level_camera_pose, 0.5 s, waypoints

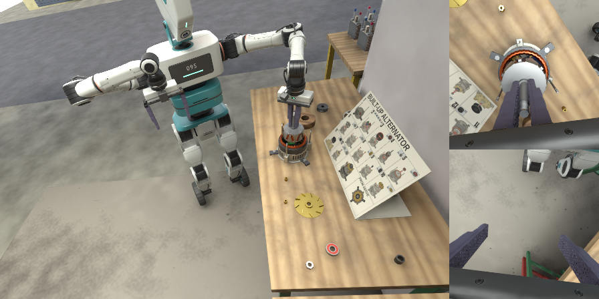R -324 610 811, 0 100 0, 93 0 37, 128. L 184 712 804, 0 100 0, -86 0 52, 15. Base. Camera 887, -12 71 70, 99 16 0
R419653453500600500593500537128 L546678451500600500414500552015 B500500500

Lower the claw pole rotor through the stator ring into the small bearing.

R419652453500600500593500537128 L546688451500600500414500552000 B501500500
